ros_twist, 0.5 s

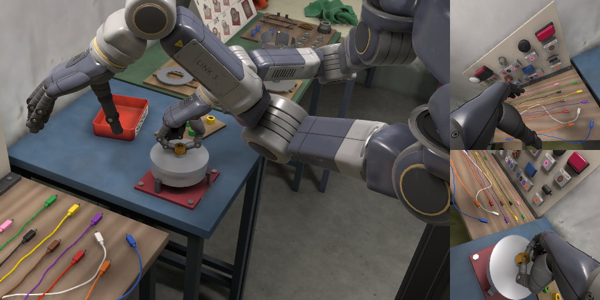R 467 -234 91, 0 0 -100, 98 20 0, 9, tips 18 30 107, 18 63 109, 6 44 69, -10 40 61, -21 39 55. L 590 66 337, 0 0 -100, -100 0 0, 96, tips 15 12 123, 21 -106 124, 4 -106 125, -13 -107 122, -28 -104 102. Base. Camera 351 742 803, 1 -81 -58, -99 -8 9

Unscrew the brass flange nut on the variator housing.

right_twist: {linear: {x: 0.002, y: 0.003, z: -0.006}, angular: {x: 0.00, y: -0.01, z: 0.84}}
right_gripper: {position: 0.000}
right_thumb: {thumb_x: 0.000, thumb_y: -0.008, thumb_z: 0.004}
right_index: {index_x: -0.001, index_y: 0.006, index_z: 0.005}
right_middle: {middle_x: 0.000, middle_y: 0.000, middle_z: -0.009}
right_ring: {ring_x: 0.000, ring_y: 0.001, ring_z: -0.006}
right_little: {little_x: -0.001, little_y: 0.002, little_z: -0.005}
left_twist: {linear: {x: -0.001, y: 0.000, z: 0.000}, angular: {x: 0.00, y: 0.00, z: 0.00}}
left_gripper: {position: 0.096}
left_thumb: {thumb_x: 0.000, thumb_y: 0.000, thumb_z: 0.000}
left_index: {index_x: 0.000, index_y: 0.000, index_z: 0.000}
left_middle: {middle_x: 0.000, middle_y: 0.000, middle_z: 0.000}
left_ring: {ring_x: 0.000, ring_y: 0.000, ring_z: 0.000}
left_little: {little_x: 0.000, little_y: 0.000, little_z: 0.000}
cmd_vel: {linear: {x: 0.000, y: 0.000}, angular: {z: 0.000}}
